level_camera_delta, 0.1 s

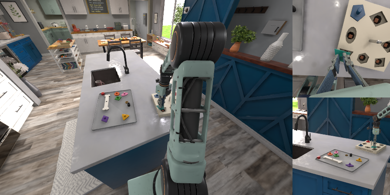R 116 530 533, 0 100 0, 75 0 66, 14. Base. Head -16 41. Camera 629, 0 65 76, 100 0 0

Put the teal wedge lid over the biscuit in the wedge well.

R517510503500499500486 B500500500
